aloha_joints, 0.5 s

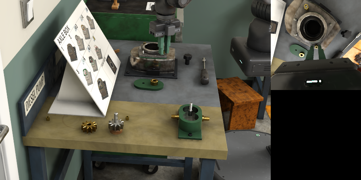R joints -30 41 83 0 57 94, 535 200 950, -1 0 -100, -90 -44 1, 15. Torso joints 475. Base. Camera 775 1700 1608, -8 -87 -48, -100 8 2
[-0.525, 0.707, 1.451, 0.001, 0.993, 1.644, 0.13, 0.475, 0.000, 0.000, 0.000]

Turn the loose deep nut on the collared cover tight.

[-0.522, 0.690, 1.484, 0.000, 0.970, 1.641, 0.12, 0.475, 0.000, 0.000, 0.002]
